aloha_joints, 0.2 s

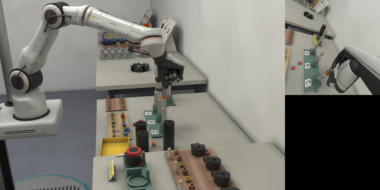R joints 26 29 78 -116 -80 113, 686 -151 215, 2 3 -100, 66 75 3, 5, tips 25 46 155, 26 82 157, 9 62 95, -14 59 84, -31 58 76. Torso joints 397. Base. Camera 425 -1483 701, 11 93 -35, 99 -13 -3
[0.460, 0.514, 1.356, -2.027, -1.395, 1.969, 0.04, 0.025, 0.046, 0.155, 0.026, 0.082, 0.157, 0.009, 0.062, 0.095, -0.014, 0.059, 0.084, -0.031, 0.058, 0.076, 0.397, 0.000, 0.000, 0.000]

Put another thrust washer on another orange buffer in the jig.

[0.461, 0.517, 1.361, -2.027, -1.387, 1.961, 0.01, 0.025, 0.049, 0.154, 0.026, 0.081, 0.155, 0.009, 0.062, 0.095, -0.015, 0.059, 0.084, -0.030, 0.057, 0.077, 0.397, 0.000, 0.000, 0.000]
